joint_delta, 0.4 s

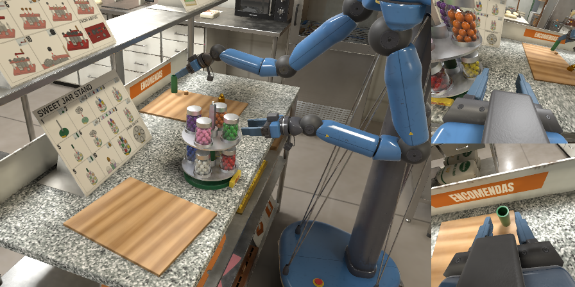R joints 17 35 64 2 -44 -3, 791 -422 964, 79 -21 -57, -25 -97 0, 50. L joints -15 -31 129 0 -23 0, 449 114 978, 93 -26 -26, -27 -96 0, 61. Torso joints 695. Base. Camera 459 1378 1623, 7 -87 -50, -99 -11 4

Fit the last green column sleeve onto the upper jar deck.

R499560360504581495500 B500500500
